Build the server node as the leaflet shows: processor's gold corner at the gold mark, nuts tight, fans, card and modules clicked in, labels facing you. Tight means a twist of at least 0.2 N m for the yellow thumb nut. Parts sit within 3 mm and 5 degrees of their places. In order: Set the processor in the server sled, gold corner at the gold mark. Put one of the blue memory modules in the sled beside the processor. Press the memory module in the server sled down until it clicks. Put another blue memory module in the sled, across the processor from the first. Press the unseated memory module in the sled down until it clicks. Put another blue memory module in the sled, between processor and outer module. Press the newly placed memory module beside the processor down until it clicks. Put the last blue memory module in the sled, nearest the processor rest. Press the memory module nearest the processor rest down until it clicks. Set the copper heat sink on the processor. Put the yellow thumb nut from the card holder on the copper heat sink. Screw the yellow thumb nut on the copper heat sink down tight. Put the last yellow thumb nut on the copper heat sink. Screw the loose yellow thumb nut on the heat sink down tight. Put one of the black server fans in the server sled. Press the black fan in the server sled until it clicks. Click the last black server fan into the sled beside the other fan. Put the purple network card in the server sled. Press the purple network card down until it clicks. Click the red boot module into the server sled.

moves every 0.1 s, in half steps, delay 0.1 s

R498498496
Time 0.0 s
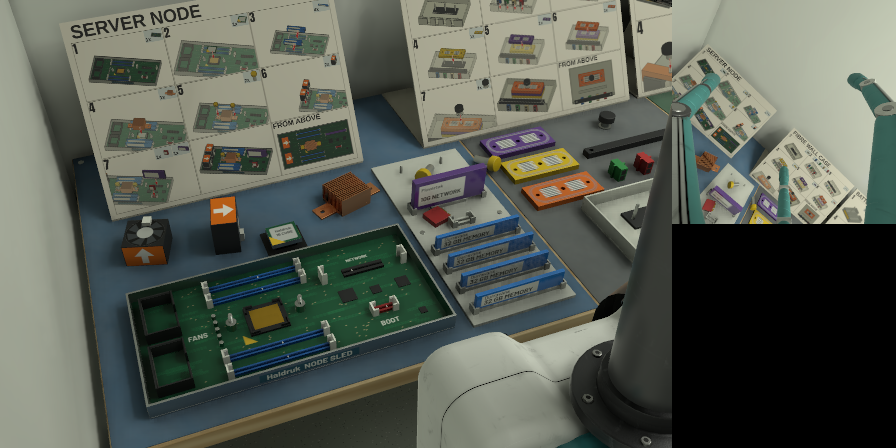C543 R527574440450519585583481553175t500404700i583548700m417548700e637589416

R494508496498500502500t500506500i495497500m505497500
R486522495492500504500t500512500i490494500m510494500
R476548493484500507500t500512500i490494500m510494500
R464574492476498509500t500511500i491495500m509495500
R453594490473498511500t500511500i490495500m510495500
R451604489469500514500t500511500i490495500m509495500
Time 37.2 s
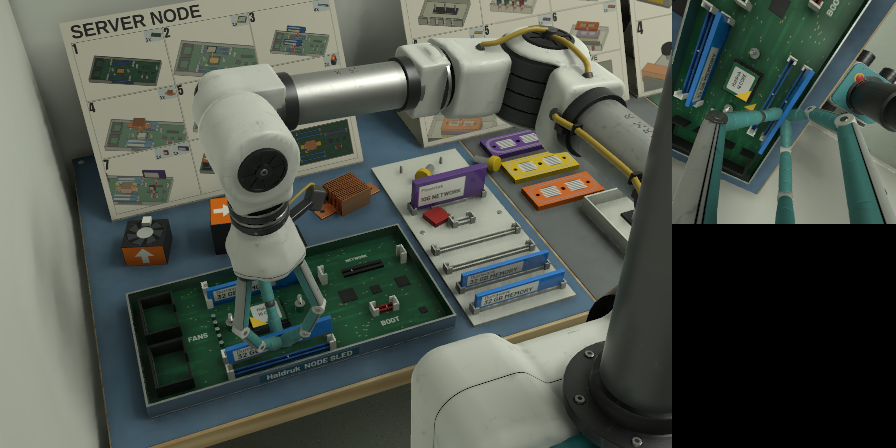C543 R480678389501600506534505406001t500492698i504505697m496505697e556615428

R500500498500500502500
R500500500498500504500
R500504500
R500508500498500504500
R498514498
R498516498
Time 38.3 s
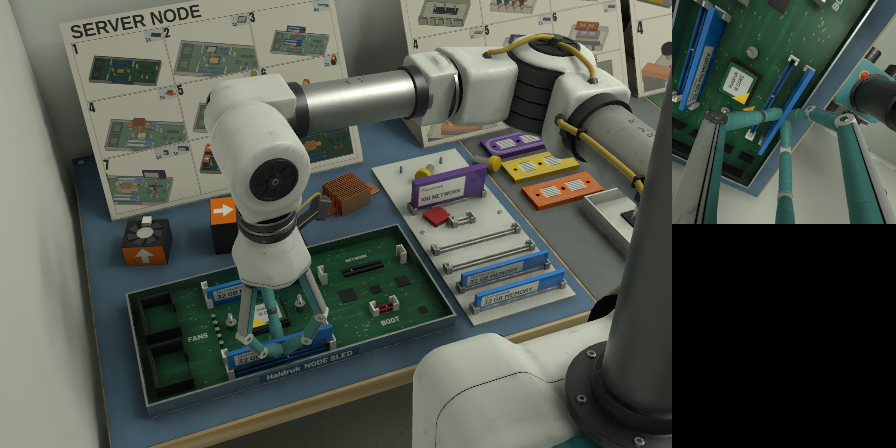C543 R480682390499600505534505406001t500492698i504505697m496505697e558617429

hold
Ri479485489
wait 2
R500502498
R500500498
R500498498
Rt500515495i484488492m516489492
R500498498t500505499i494496498m505496498
Rt500499500i501500500m499500500
Rt500499500i501501500m499501500
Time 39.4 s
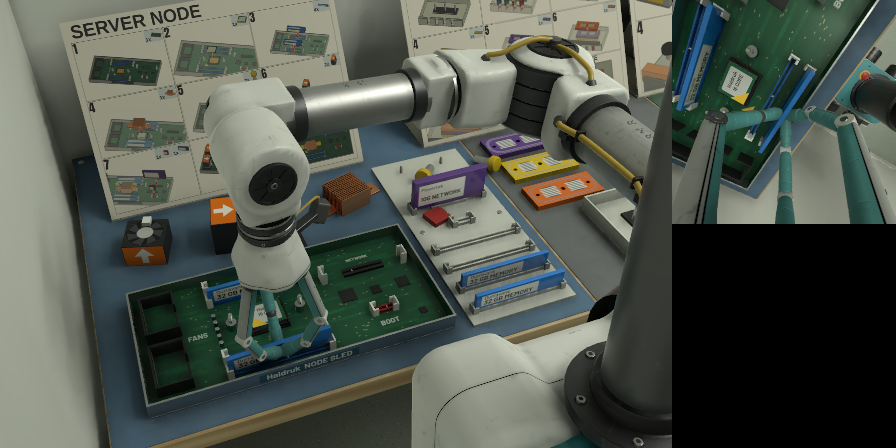C543 R480683389499600505534505406003t500491698i504506698m495505697e558618429

Rt500499500i502501500m499501500
Rt500499500m499500500
Rt500499499
hold
hold
Rt500501500m499500499
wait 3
Rm500499500
hold
Ri500499499
hold
hold
R498488498m501500501
R498478498
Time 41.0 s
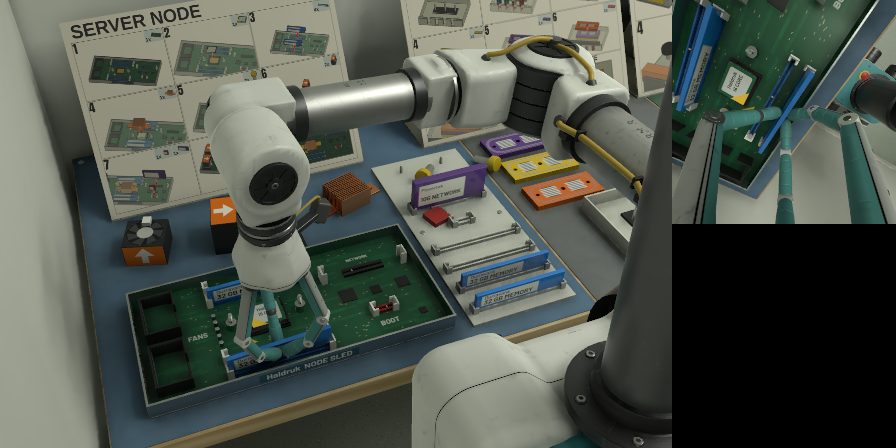C543 R480683390499600505534505406007t500489698i506507697m493507697e558618429

R498470498
R500470498t500498500i503501500m498501499
R500478500t500490501i513505502m489504501
R498488500498500500500t500483502i517508502m483507502
R498496502t500480502i519509502m481509502
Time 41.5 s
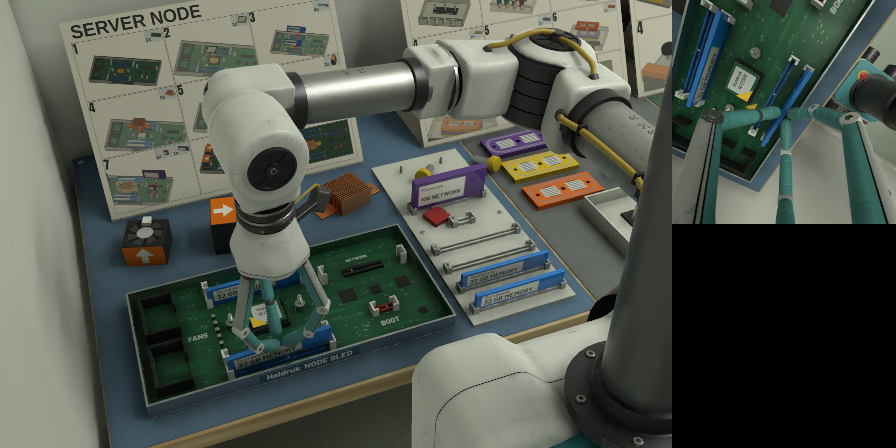C543 R480678390499600505534505406014t500486698i510508698m490508697e558615429

R496500504t500481501i517509501m482509501
R496500506t500485500i513507500m486507500
R496500506498500498500i508504500
R496500508m496502500
R496500508
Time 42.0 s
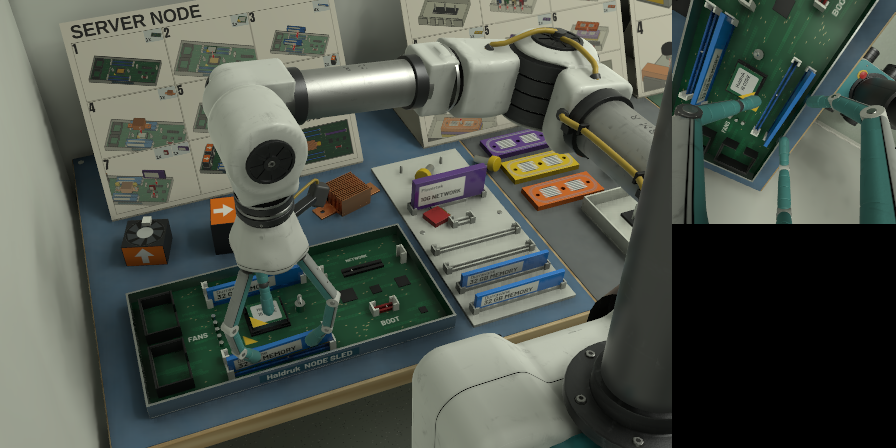C543 R480678391499600503534504406069t500458699i535521699m465520699e558616429

R494498508
R494498506498500500500
R494498506
R496500506
R496500508
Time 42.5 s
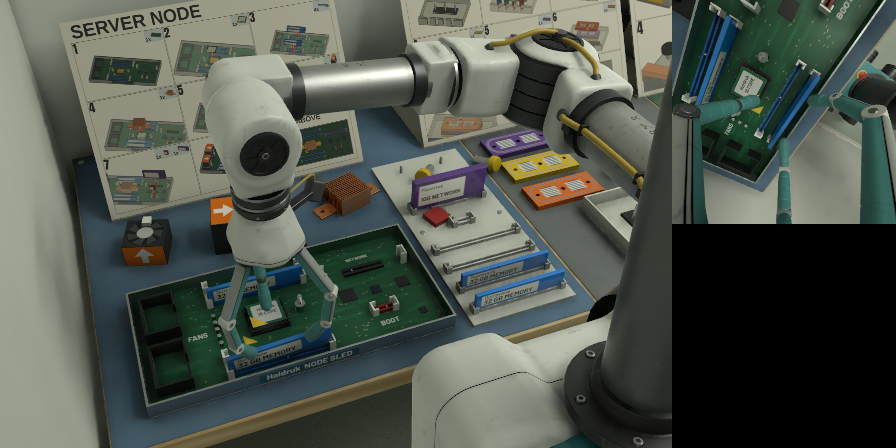C543 R479678393499600502534502406071t500458699i536521699m464521699e559616429

R496500506498500498500
R496500508
R496500508i501499500
R496500506
R496498504i501497500
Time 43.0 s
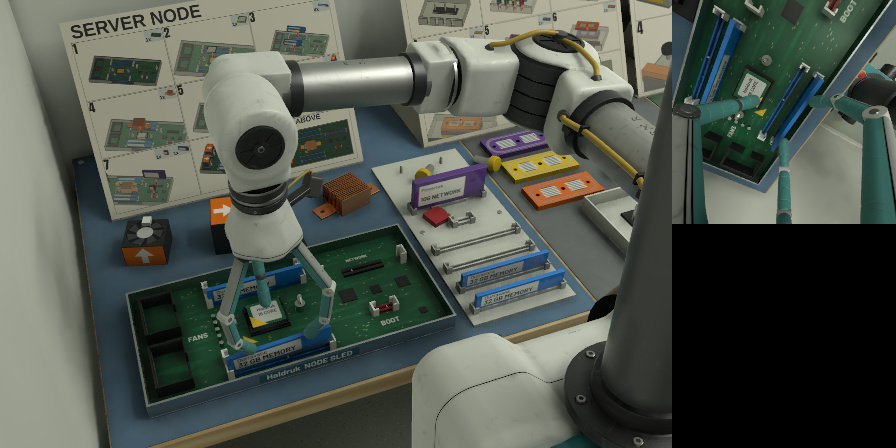C543 R478678394500600501534500406072t500458699i536523699m464521699e559616429

R496498502500500500500i502496500
Ri502495500
Ri502494500
Ri501493500
Ri501492500
Ri501491500
R500500500
R498500502i501490499
R498502504i501489499
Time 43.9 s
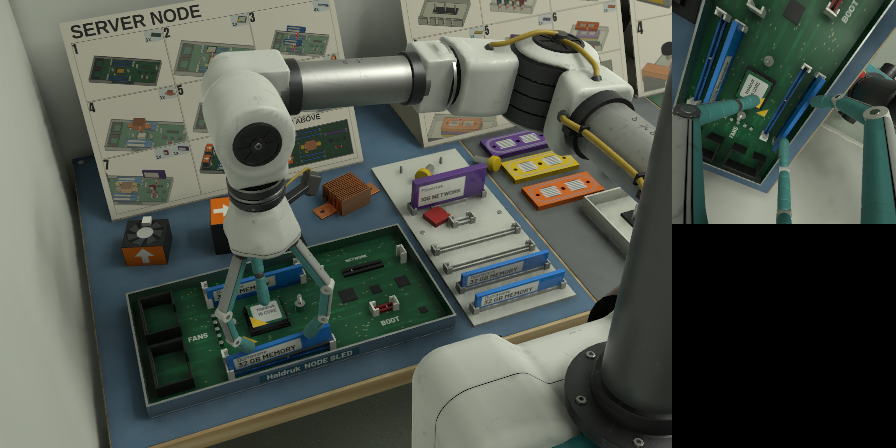C543 R478678395500600500533500406073t500458699i537525700m464521699e559616429

R496502506
R496504508i501488500
R496508508i501487500
R498514506i501485500
R498522504
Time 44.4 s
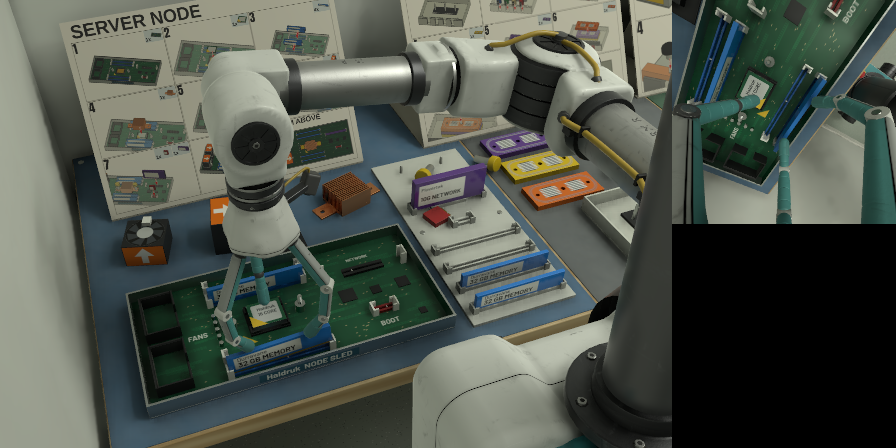C543 R478679395501600500533499406074t500458699i538526699m464521699e559617429

R498526502i500483499
R498532504i500482499
R498536504m498501501
R498538506i498482500m498502502
R498536506i498481500m497503503
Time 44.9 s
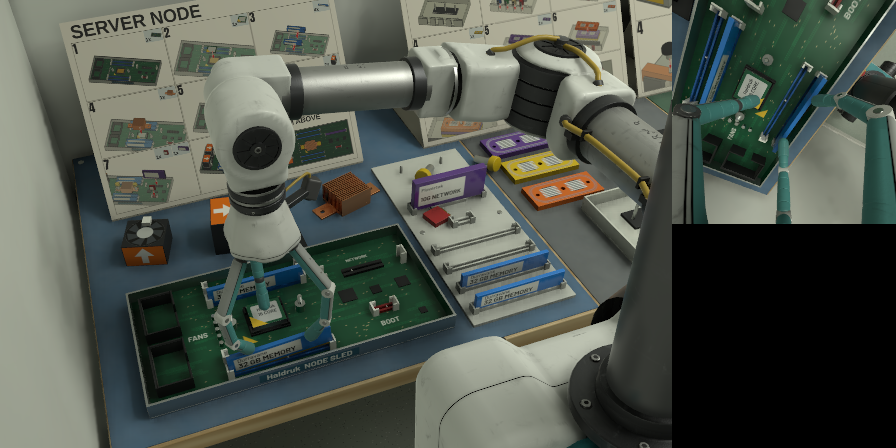C543 R478680395500600498533498406073t500458699i539525699m465519696e559618429

R500534508i496480500m496504505
Rm495504506
Ri495479499m495505506
Ri495478499m494505507
Ri494478498m494506507
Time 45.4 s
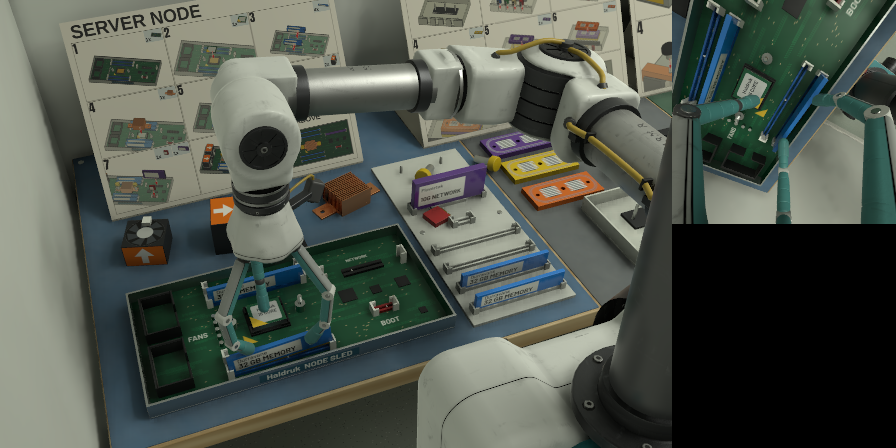C543 R478681395498600497533498405073t500458699i539525700m466519696e561619430

R498532508i494477498m493506507
R498528508i493476498m492507507
R498520508
R498508508i492475497m491508507
R498496506
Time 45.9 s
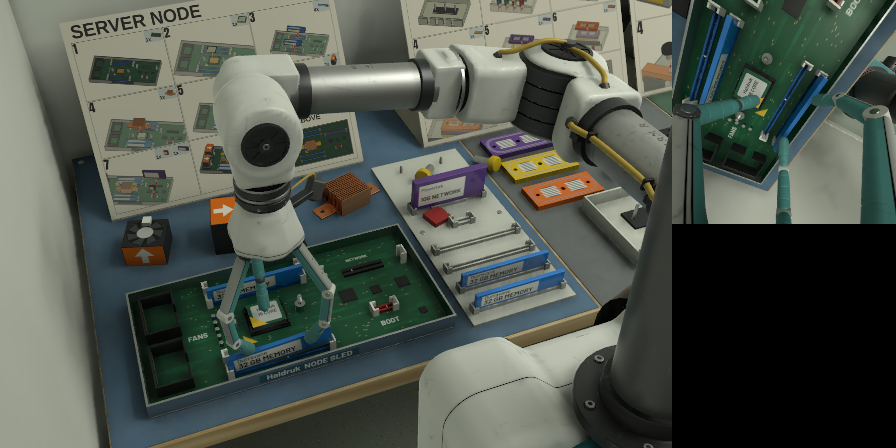C543 R478680395497600496532497405072t500458699i539525701m466519699e561619430

R498490506i492474496m491508505
R496488504i492473495m491509503
R496492504i493473495
Ri493473495m496504499
R496494506m504496496
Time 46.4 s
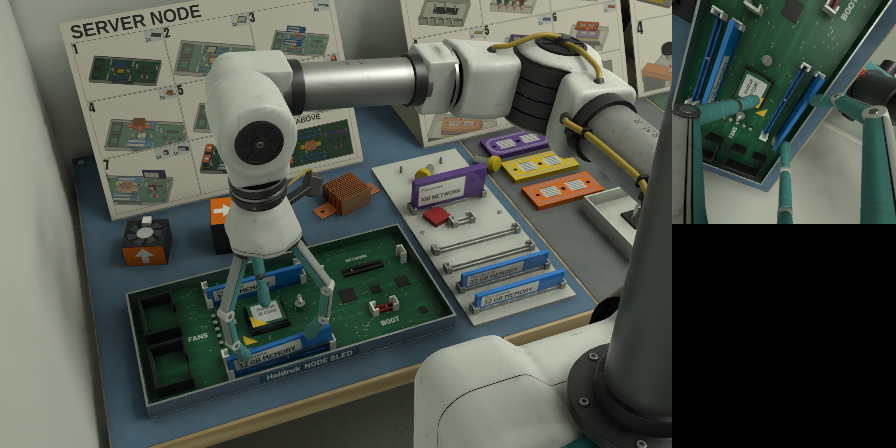C543 R478679395500600499532499405079t500458699i537524700m457528704e559617429

Ri493473495m506494496
Ri493472495m505495497
hold
hold
R496482504
R496464500502496498500t500503500i497485498m502498500
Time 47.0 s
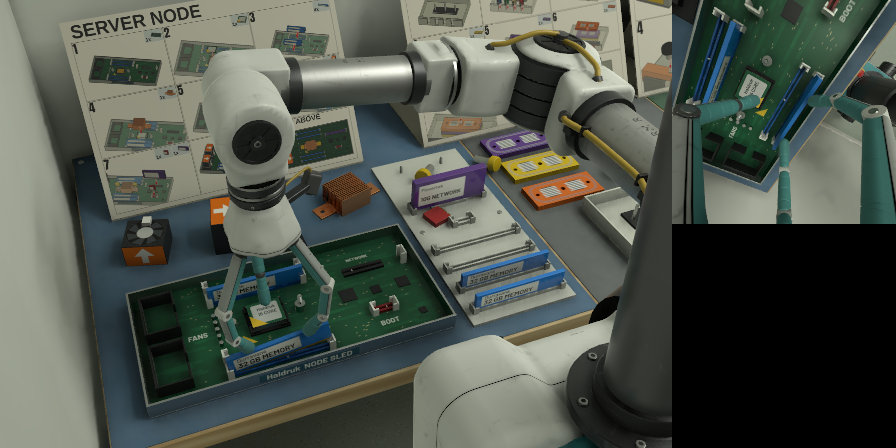C543 R478678395501600499532499405072t500458699i536521699m463522700e559616429

R497444488497496490500t500508500i500496500m507495500e482442493
R500442468493494480500t500512500i503515502m510494500e463436486
R502466466493496482500t500512500i503513502m511494500e469454488
R501500476t500512500m511494500
R499514490t500502500i494498500m504498499
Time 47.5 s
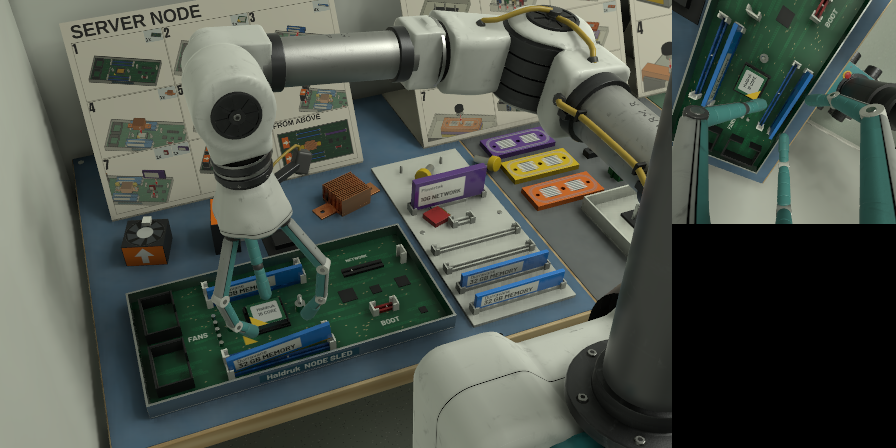C543 R479670392508600497534495406056t500470699i535519699m472516700e554608428

R500512496t500508498i482490497m511494497
Rt500503500i496498500m503498500
Ri497499501
R500500498i498499501
Ri496498500
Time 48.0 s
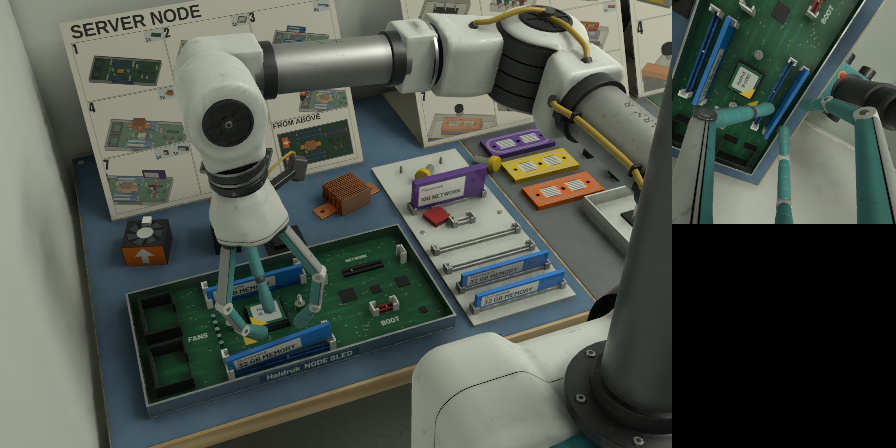C543 R479672391509599496535493406037t500478699i527516699m482511699e554608427

Ri495497500
Ri496497500
R500504496504500500500t500502499i497498499m503498499
R500512494508500502500t500500501i498499500m500501500
R499524490510500503500t500499500m500501500
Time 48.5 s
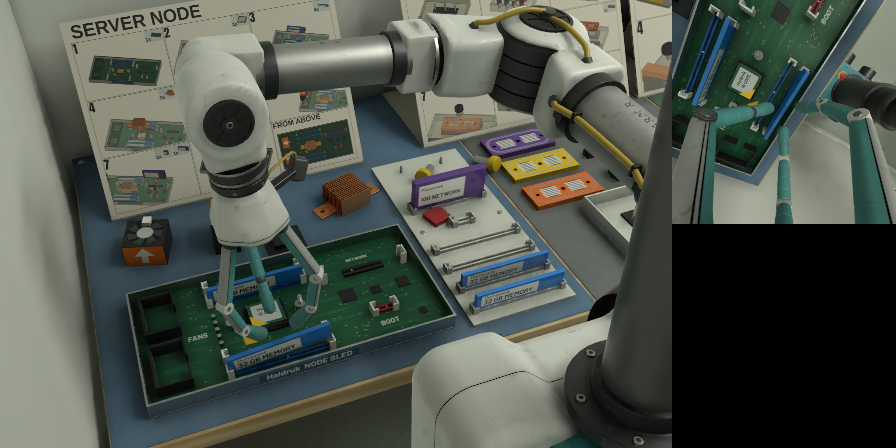C543 R479672391509600497535493406031t500478699i520512699m481511699e554608427

R501534488512498503500t500499500
R501540490512498503500m499500500
R502540494
R500534496
R500524498
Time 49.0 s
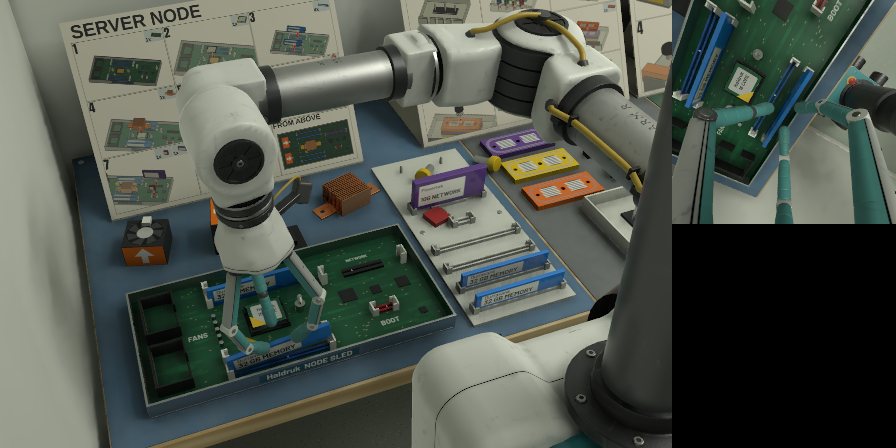C543 R479679390507600504535501406031t500478699i519511699m481511699e553609427

R498514498
hold
hold
hold
Rt500505500i495497500m504497500
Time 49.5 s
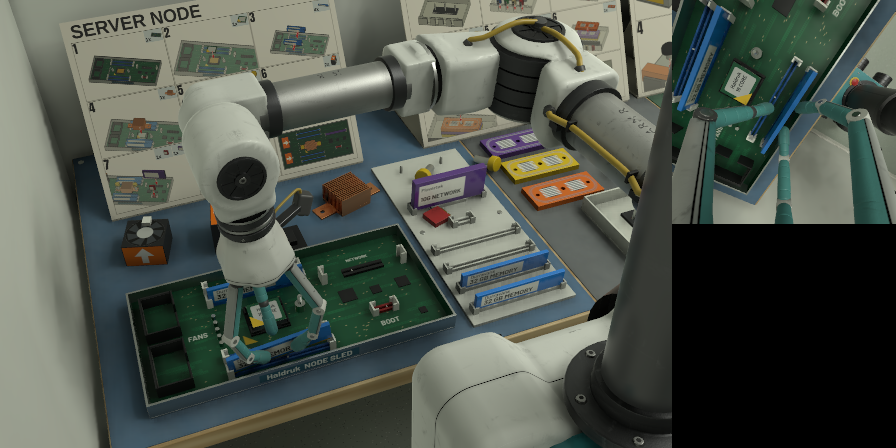C543 R479682390507600505535502407032t500478699i519511699m481511699e553611427

Rt500510500i490494500m509495500
Rt500511500i490494500m510494500
Rt500501500i497498499m503498499
Rt500509497i487492495m513492495
Rt500517494i478486490m522486490
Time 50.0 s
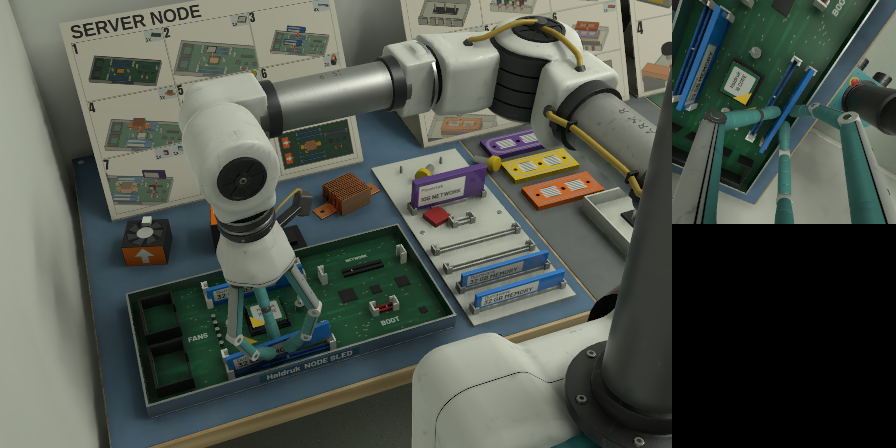C543 R479682390507600504535502407014t500487699i511507699m489507699e553611427

Rt500522492i473483487m527483487
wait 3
R500494500
R500488500
R500476500
R500464498502502502500
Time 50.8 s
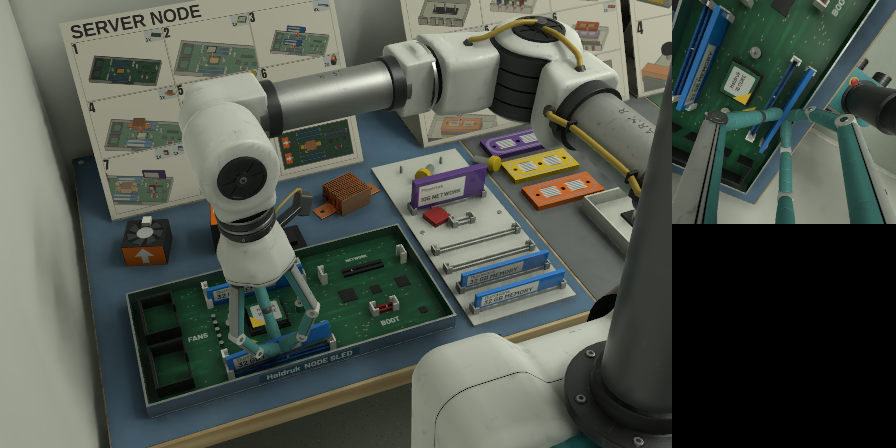C543 R479682390507600504536501407002t500492698i504506697m496506697e553611427

R502460496507502510500
R506470492509502518500m521485489
R506490492509502518500
R504510492
R500516496
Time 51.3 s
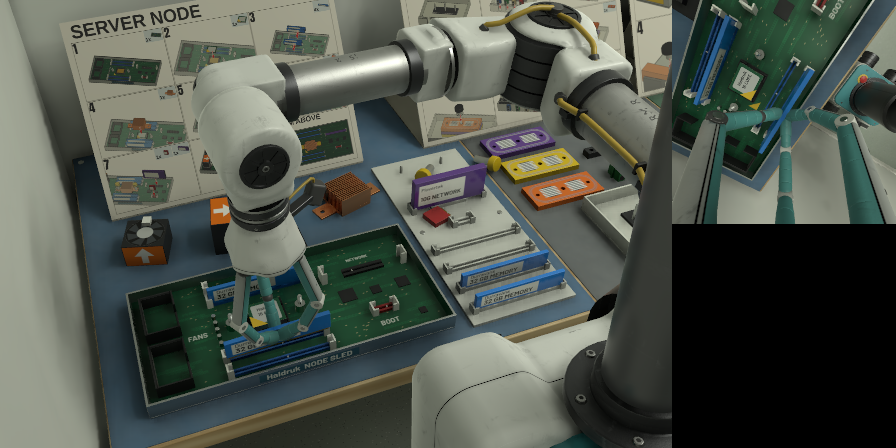C543 R480676390499600509534508406001t500492698i504505697m496505697e556608428

hold
hold
hold
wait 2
R500500498498500498500
R500500496496500498500
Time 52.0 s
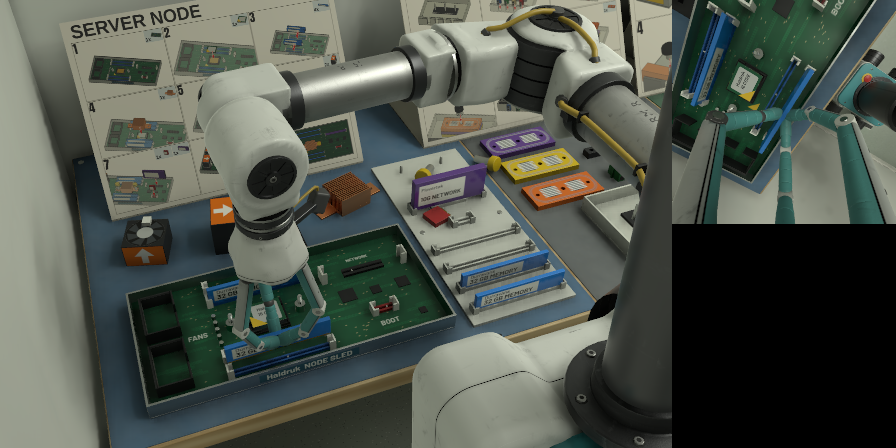C543 R479678390498600509533509406001t500492698i504505697m496505697e557609429

R500500496496500496500
R500502496496500496500
R500504496496500496500
R500510498
R500514498
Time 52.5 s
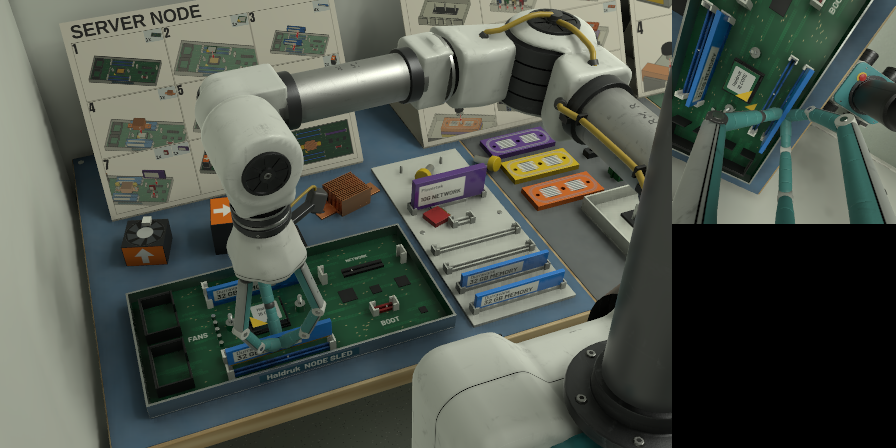C543 R480679389500600506534505406001t500492698i504505697m496505697e557610428

R498518498
R498518498
R498516498
R500516498
hold
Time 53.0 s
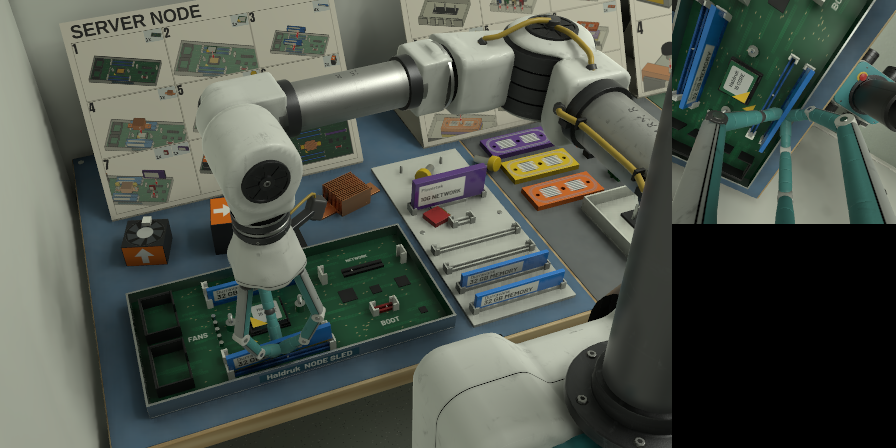C543 R480682389500600505534505406001t500492698i504505697m496505697e557611429

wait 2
R500502498
R500500500
R500498498
Rt500514494i484488492m516489492
R500498498t500505499i494496498m506496498
Rt500499500i501500500m499500500
